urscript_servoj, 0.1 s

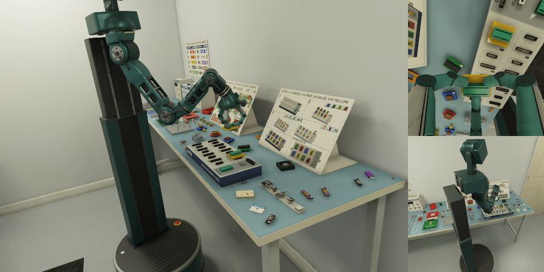R joints -34 26 107 17 -96 161, 440 284 147, 0 0 -100, -49 -87 0, 31, tips 0 -24 136, 20 12 136, -21 12 136. Torso joints 733. Base. Camera 1311 -476 509, -78 54 -32, 60 79 -11
servoj([-0.6005, 0.4485, 1.8727, 0.2928, -1.6748, 2.8114])
rq_move(201)
set_thumb([0.000, -0.024, 0.136])
set_index([0.020, 0.012, 0.136])
set_middle([-0.021, 0.012, 0.136])
set_torso([0.733])
set_base([0.000, 0.000, 0.0000])

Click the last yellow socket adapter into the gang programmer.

servoj([-0.6012, 0.4528, 1.8603, 0.2914, -1.6693, 2.8095])
rq_move(226)
set_thumb([0.000, -0.023, 0.135])
set_index([0.018, 0.010, 0.134])
set_middle([-0.018, 0.010, 0.134])
set_base([-0.052, 0.003, -0.1111])
